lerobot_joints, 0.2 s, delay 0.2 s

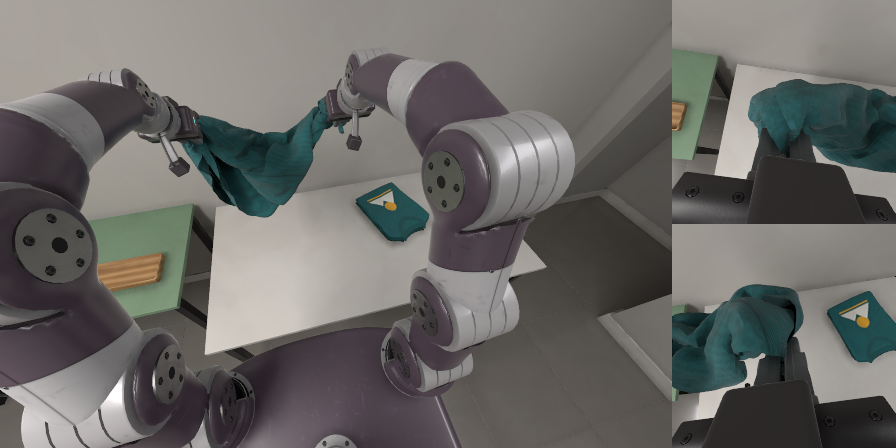R joints -3 8 2 91 0 34 0, 575 -158 1545, 70 4 -71, 5 -100 -1, 8. L joints 1 8 2 91 4 34 -5, 575 188 1545, 71 -3 -71, -4 -100 0, 11. Torso joints 991. Base. Camera 16 -17 1860, 60 -14 -79, -23 -97 0
{"right_j1.pos": -3.3, "right_j2.pos": 8.2, "right_j3.pos": 1.7, "right_j4.pos": 91.0, "right_j5.pos": 0.1, "right_j6.pos": 34.4, "right_j7.pos": 0.3, "right_grip.pos": 9, "left_j1.pos": 0.9, "left_j2.pos": 7.9, "left_j3.pos": 1.9, "left_j4.pos": 91.3, "left_j5.pos": 3.9, "left_j6.pos": 34.1, "left_j7.pos": -5.4, "left_grip.pos": 11, "t1.pos": 991.0, "forward.pos": 0.0, "left.pos": 0.0, "turn_left.pos": 0.0}

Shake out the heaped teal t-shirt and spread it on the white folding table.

{"right_j1.pos": -2.4, "right_j2.pos": 8.0, "right_j3.pos": 1.8, "right_j4.pos": 91.1, "right_j5.pos": 0.4, "right_j6.pos": 34.3, "right_j7.pos": 0.0, "right_grip.pos": 4, "left_j1.pos": 1.6, "left_j2.pos": 7.9, "left_j3.pos": 1.9, "left_j4.pos": 91.2, "left_j5.pos": 3.8, "left_j6.pos": 34.3, "left_j7.pos": -5.2, "left_grip.pos": 6, "t1.pos": 991.1, "forward.pos": -0.1, "left.pos": -0.1, "turn_left.pos": 0.0}
